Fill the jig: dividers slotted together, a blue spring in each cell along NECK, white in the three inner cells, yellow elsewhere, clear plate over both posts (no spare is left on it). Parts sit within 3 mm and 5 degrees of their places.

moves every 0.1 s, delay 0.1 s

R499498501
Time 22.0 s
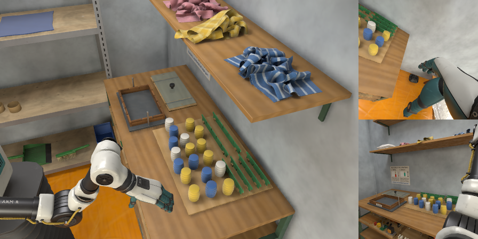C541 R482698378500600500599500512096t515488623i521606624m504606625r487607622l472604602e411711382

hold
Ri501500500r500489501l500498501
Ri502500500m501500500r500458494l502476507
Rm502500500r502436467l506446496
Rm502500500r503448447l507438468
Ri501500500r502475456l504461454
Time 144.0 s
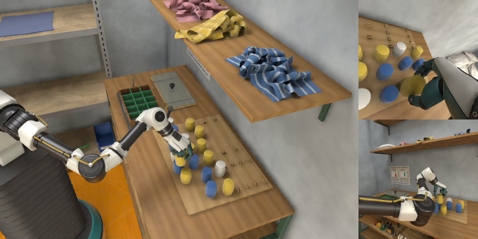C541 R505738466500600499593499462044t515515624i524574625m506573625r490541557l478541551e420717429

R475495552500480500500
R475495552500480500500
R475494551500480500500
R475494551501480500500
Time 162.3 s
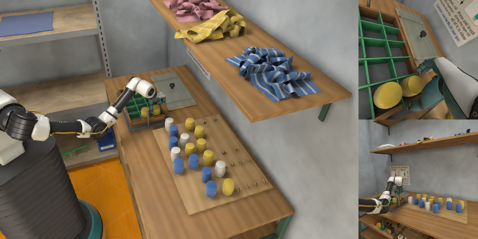C541 R468757575502600500541499591077t515501625i524592626m506593625r490540564l479539559e400736506

R510476461500510500500
R513486454500516500500
R514493453500519500500
R512497457500520501500
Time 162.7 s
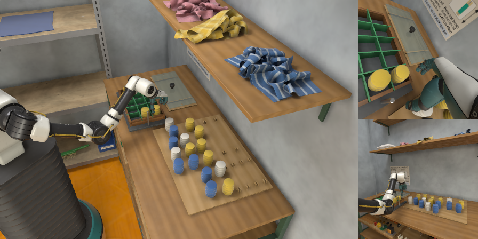C541 R472748564503600500549499587077t515501625i524592626m506593625r490540566l479539560e405738498

R511499460500520501500
R511500462500521500500
R511500462500521500500
R511500462500521500500
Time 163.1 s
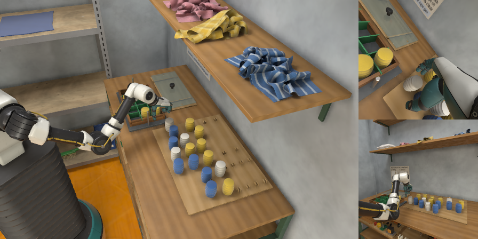C541 R478748547502600500571499570077t515501625i524592626m506593625r490540566l479539560e408742486

R511499461500520500500
R511500461500520500500
R511500461500521500500
R511500461500521500500
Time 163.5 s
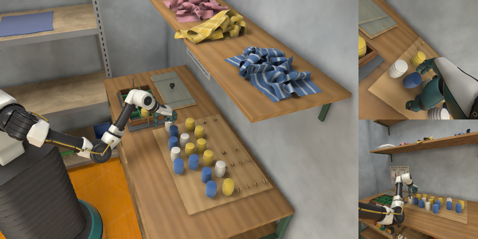C541 R484748530502600500590498544077t515501625i524592626m506593625r490540566l479539560e410744475

R511499462500521500500
R510499462500520501500
R510499462500520501500
R511499462500520500500
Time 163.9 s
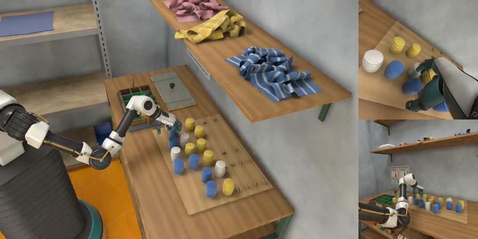C541 R488749516501600500598499520077t515501625i524592626m506593625r490540566l479539560e412743465

R511500462499521500500
R511500461499521500500
R511500461500521500500
R510500461500520500500
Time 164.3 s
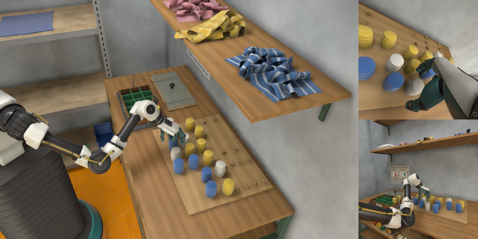C541 R494750499500600500599499488077t515501625i524592626m506593625r490540566l479539560e415740457

R510499461500518500500
R510499463500515500500
R509499468500510500500
R507499474500505500500
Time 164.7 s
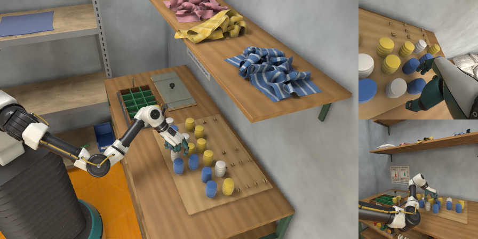C541 R499750484500600500593500463077t515501625i524592626m506593625r490540566l479539560e417735448

R505498480500502500500
R502498486
R500498494
hold
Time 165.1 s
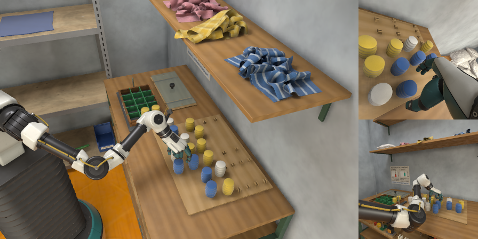C541 R502750476500600500591500459077t515501625i524592626m506593625r490540566l479539560e418731440

hold
hold
hold
R499509499t500504500i500496500m500495500
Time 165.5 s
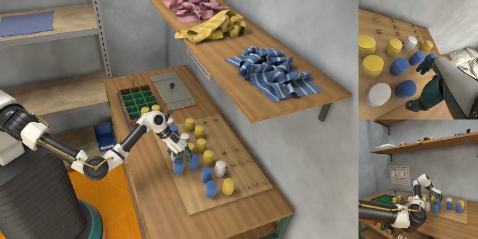C541 R502751475500600500591500459077t515501625i524592626m506593625r490540566l479539560e417731440

R499520498
R498525498t500504500m500495500
R499522499t500504500i500496500m500495500
R499517500t500504500m500495500
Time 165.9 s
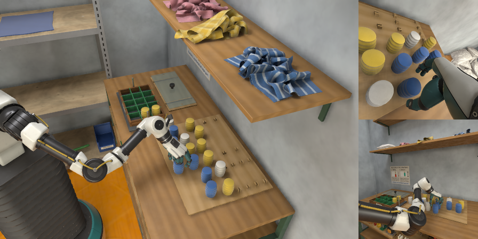C541 R502758475500600500591500459069t515505625i524588626m506588626r490540566l479539560e416733439

R498512500t500504500i500496500m500495500
R498505500t500504500i500496500m500495500
Rt500504500i500496500m500495500
Rt500504500i500496500m500495500
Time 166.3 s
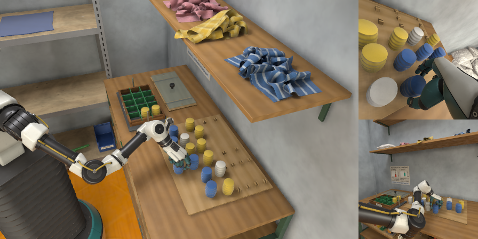C541 R502763475500600500591500459058t515509625i524583626m506581626r490540566l479539560e415735439

Rt500504500i500495500m500495500
Rt500504500i500495500m500495500
Rt500504500i500495500m500495500
Rt500504500i500494500m500494500
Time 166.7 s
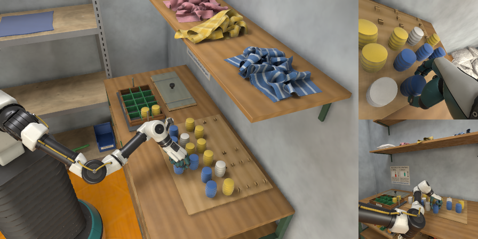C541 R502763475500600500591500459049t515513625i524578626m506576626r490540566l479539560e415735439

Rt500499500i500494500m500500499
Rt500501499i500499499m500499499
Rt500508499i499498499m500497499r500500499l500500499
Rt501515498i499496499m500493499r500500497l500500497
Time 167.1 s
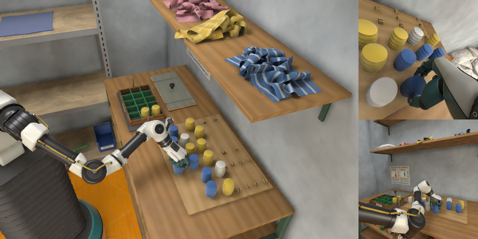C541 R502763475500600500591500459047t515512624i524574625m506574625r490540566l479539560e415735439

Rt501517498i499493499m500492498l501500497
Rt501515498r500500497
R499494500t501515498i499492499m500491498r500500497l501501498
R499485500l501500498
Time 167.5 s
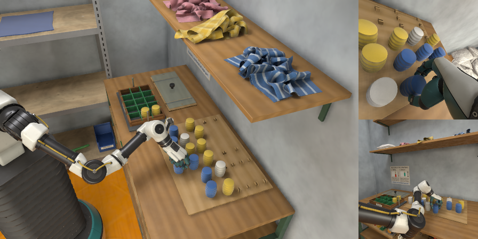C541 R502763475500600500591500459045t515515624i524575625m506574625r490540563l479539557e415735439

R498474500r500500497l500500498
R498465501r500500497l500500498
R494460508500498500500
R487458519500496500500t500516498i500493499r500501497l500501498
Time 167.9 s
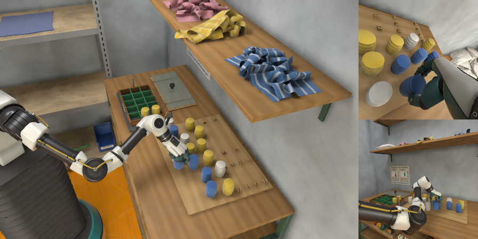C541 R502753475500600500591500459044t515514624i523574625m506573626r491540559l479540554e416732439

R479463531500491500500
R474474539500486500500
R471484543500482500500m500492497r499501499l500501499
R471491543500481500500
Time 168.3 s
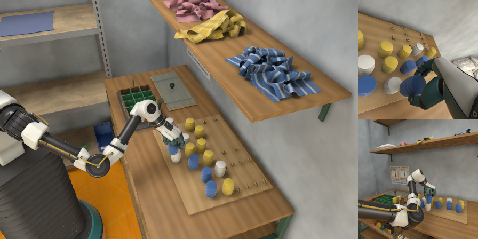C541 R494741487500600500596500472044t515514624i524574625m506573626r491541557l479541552e418732445

R472494542500480500500
R473495541500480500500t501516498r500502499l500501499
R474495540500480500500
R474495540500480500500
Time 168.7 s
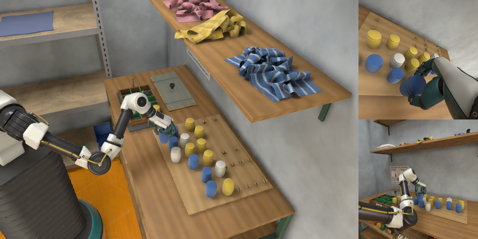C541 R483739504501600500600499500044t515514624i524574625m506573625r490542556l478542551e416738454

R474495540500480501500
R474495540500480501500
R474495540500480500500
R473495540501480500500
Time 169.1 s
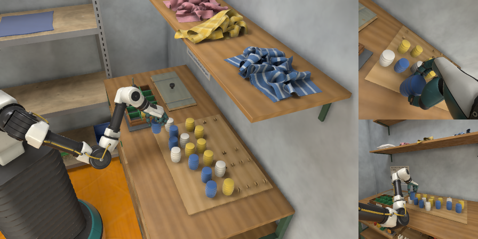C541 R473738520500600500596500527044t515514624i524574625m506573625r490543556l478542551e412744467

R473495540501480500500
R473495539500480500500
R474495540500480500500
R473495540500480500500
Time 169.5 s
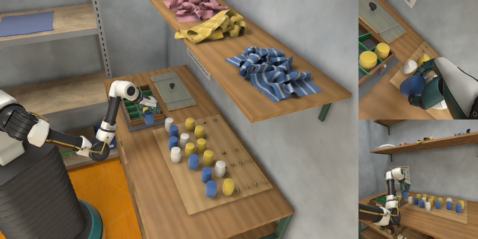C541 R462736535500600500585500552044t515514624i524574625m506573625r490543556l478542551e406747482

R473495540500480500500
R473495540500480500500
R474495540501480500500
R474495539501481500500
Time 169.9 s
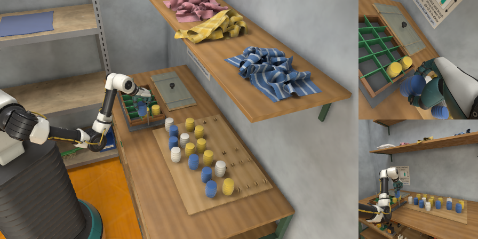C541 R452735552500600500567500574044t515514624i524574625m506573625r490543556l478542551e399746496

R472496541500481500500
R470499545500482500500
R470504545501486500500
R474511539501491500500
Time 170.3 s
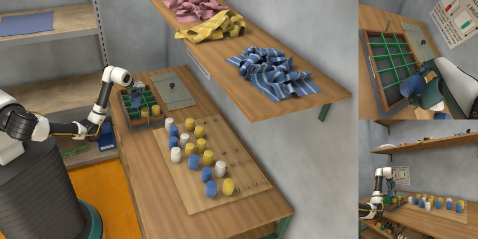C541 R441735568500600500546500589044t515514624i524574625m506573625r490543556l478542551e391743509

R481517528
R488521516
R493521508
R496517503
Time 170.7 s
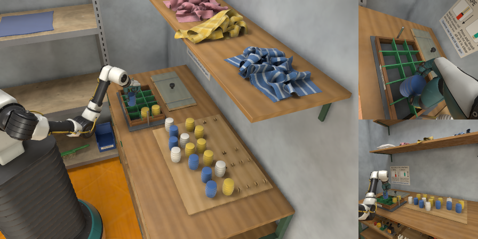C541 R434743579500600500542500591044t515514624i524574625m506573625r490543556l478542551e381744515

R498512500
hold
hold
hold
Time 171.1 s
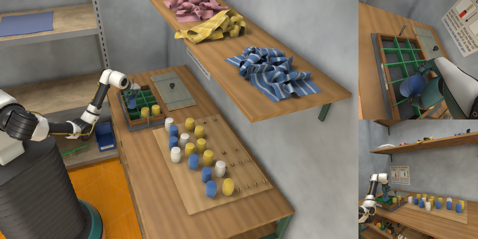C541 R434747579500600500542500591044t515514624i524574625m506573625r490543556l478542551e379747514

R498502500500500499500
R498508501
R498514501500500499500
R499517500
R499520500
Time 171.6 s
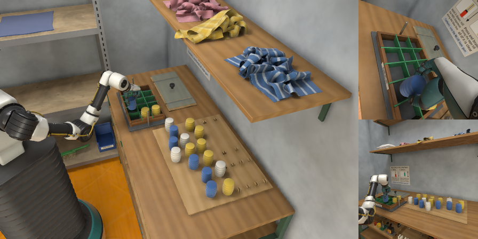C541 R433750579501600500542499591044t515514624i524574625m506573625r490543556l478542551e378748513

R499520500
R499517500
R498513499
R498508499
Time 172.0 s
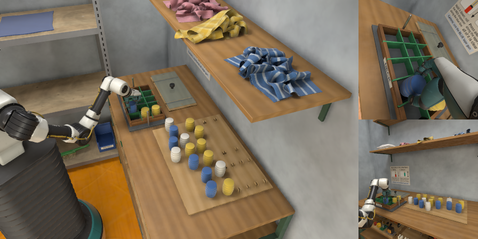C541 R434759579501600500542499591044t515514624i524574625m506573625r490543556l478542551e376752510

R498505500t502516498m499491497
R499502500
R499500500
hold
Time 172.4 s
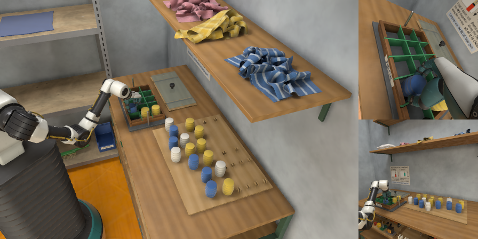C541 R433762579501600500542499591044t516514624i524574625m506573625r490543556l478542551e375753509

hold
Rt500508499i499497499m500496499
Rt499500500i500499500m500499500
Rt500498500i500502500m500502500
Rt500496500i500504500m500504500
Rt500491500i500513500m500513500r500499502l500499501
Rt500485500i500518500m500519500r500496504l501498505
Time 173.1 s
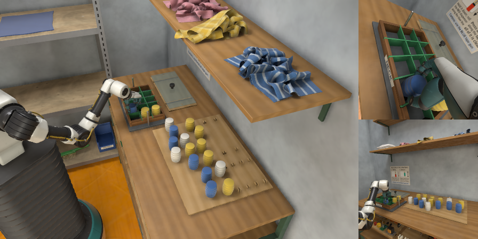C541 R434762579501600500542499591049t516512624i524576625m506575625r490543556l478542551e375753509

Rt499491500i500513500m500515500r500499505l500499503
Rr500499503l501498505
Rm500501500r500501505l500500503
Rt500501500
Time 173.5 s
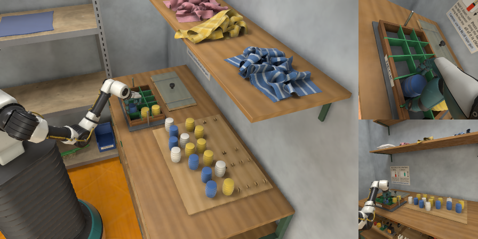C541 R434762579501600500542499591077t515500624i524592626m506592625r490541560l478541554e375753509

R498494500l500500502
R498485500r500500502
R500475498
R502467496r500499501l500500501
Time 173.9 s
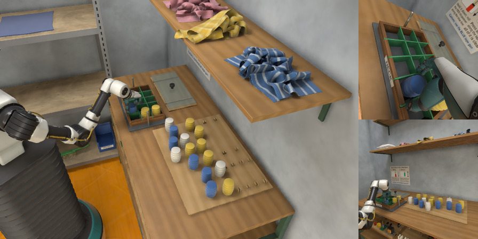C541 R433761579501600500542499591076t515501624i524592625m506592625r490541564l478540558e376752510

R508466487r500499501
R518468474
R526477462l501499501
R531486455
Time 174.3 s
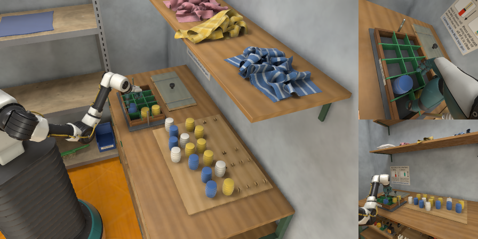C541 R437748574501600500542499591076t515501624i524592625m506592625r490540566l478540559e383748510

R532495454
R532499453
R532500454
R532500453
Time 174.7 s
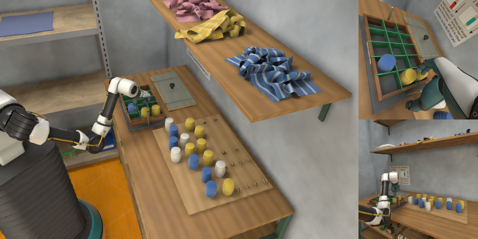C541 R451745557501600500542499591076t515501624i524592625m506592625r490540566l479539560e399749493

R532500454
R532501453
R532500454500500501500
R532500454
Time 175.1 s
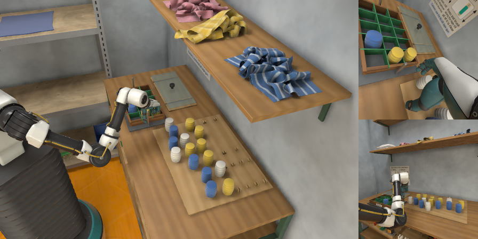C541 R465746538501600500542499591076t515501624i524592625m506592625r490540566l479539560e411744468

R533500453
R532501454
R532500454
R532500454
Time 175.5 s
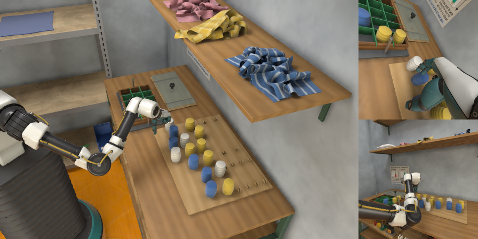C541 R477747522500600500541500591076t515501624i524592625m506592625r490540566l479539560e418732447

R531500456
R527501461
R522502468
R517502474
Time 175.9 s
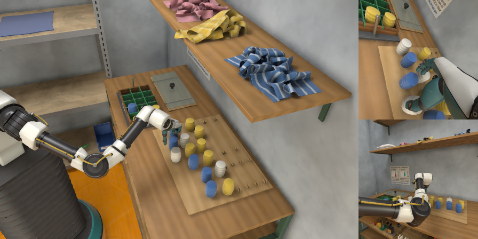C541 R492748503500600500541500591076t515501624i524592625m506592625r490540566l479539560e420722436

R512503481
R508504486
R504504491
R501501495
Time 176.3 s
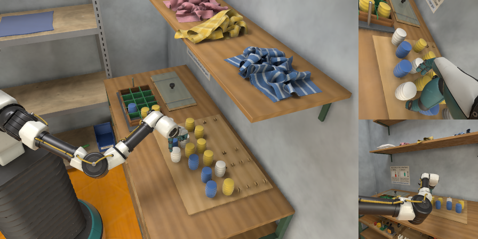C541 R497750495500600500541500591076t515501624i524592625m506592625r490540566l479539560e421719434

hold
hold
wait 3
R498498501
hold
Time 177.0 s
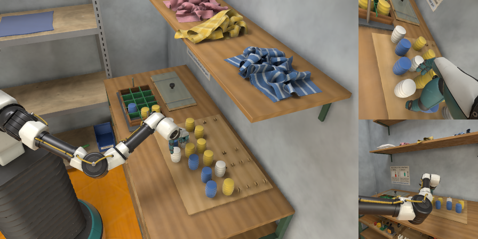C541 R499751493500600500542500591076t515501624i524592625m506592625r490540566l479539560e421719434

hold
hold
R498509500t500505500i500495500m501495500
R499519500
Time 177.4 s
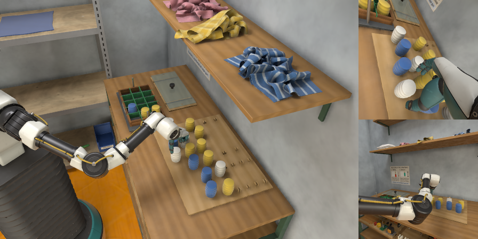C541 R499751494500600500542500591076t515501624i524592625m506592625r490540566l479539560e421719434

R499524500t500505500m500495500
R499520500t500504500i500495500m500495500
R498516501t500504500i500495500m500495500
R498511500t500504500i500495500m500495500
